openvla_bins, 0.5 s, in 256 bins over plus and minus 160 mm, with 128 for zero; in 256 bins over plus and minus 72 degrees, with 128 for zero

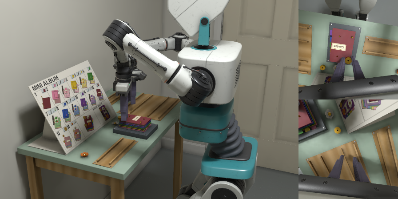R -93 5 1877, -1 93 36, -60 -30 75, 33. L -109 75 1653, -1 93 36, -11 36 -93, 23. Base. Camera 728, 0 -93 -36

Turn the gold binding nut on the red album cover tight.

128 128 128 128 128 128 68 128 128 128 127 227 167 36 128 128 128
